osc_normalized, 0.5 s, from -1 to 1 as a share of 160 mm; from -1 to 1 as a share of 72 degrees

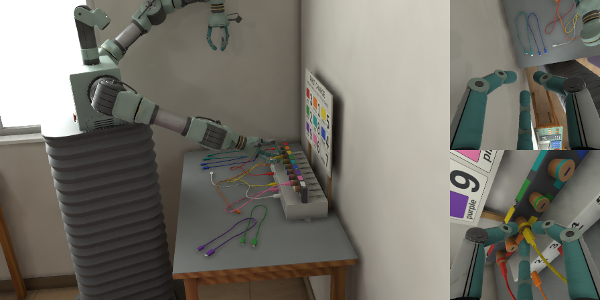R 689 -170 113, 85 -30 -43, -41 13 -90, 25, tips 0 -20 146, 18 10 146, -19 10 146. L 600 177 528, 0 0 -100, 0 -100 0, 30, tips 0 23 147, 20 -11 147, -20 -11 147. Camera -118 -1737 902, 32 86 -39, 93 -37 -7

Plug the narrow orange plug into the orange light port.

[-0.139, 0.025, 0.171, 0.011, 0.027, -0.007, 0.70, 0.000, 0.018, -0.004, -0.030, -0.019, -0.010, 0.032, -0.013, -0.011, -0.001, 0.000, 0.000, 0.000, 0.000, 0.000, 0.57, 0.000, 0.000, 0.000, 0.000, 0.000, 0.000, 0.000, 0.000, 0.000]
